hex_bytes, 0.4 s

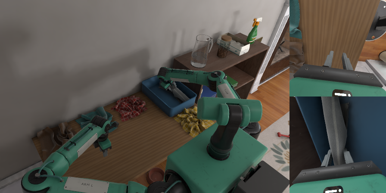R 249 1096 1352, 43 83 35, -67 55 -50, 36. L -173 1027 726, 0 100 0, 56 0 -83, 30. Base. Camera 1158, 3 66 75, 100 -4 0

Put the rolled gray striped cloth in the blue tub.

8028A183B7428197F6B75800800800800800800BAD800800800
